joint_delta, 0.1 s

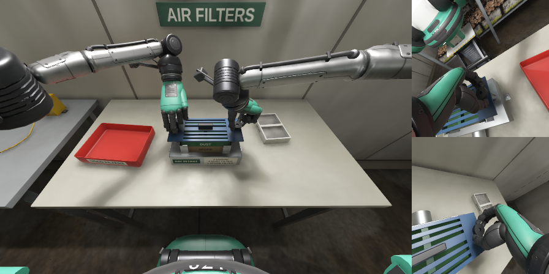R joints 115 31 -108 113 71 -99 128, 479 -108 943, 0 0 -100, 66 -75 0, 25, tips 16 26 124, 23 66 125, 6 66 124, -10 40 64, -21 39 57. L joints 104 23 -100 69 126 -109 -126, 479 110 945, 0 1 -100, 100 10 0, 29, tips 15 -23 125, 24 -67 125, 6 -68 126, -10 -40 66, -21 -39 60. Torso joints 227. Base. Head 0 41. Camera 146 0 1273, 65 0 -76, 0 -100 0

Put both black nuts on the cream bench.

R513607489593403652249485t501515496i499494499m500495499r500500497l501500498 L488595528573540638741481t502478494i498508497m500509496r500500497l500500497 B500500500
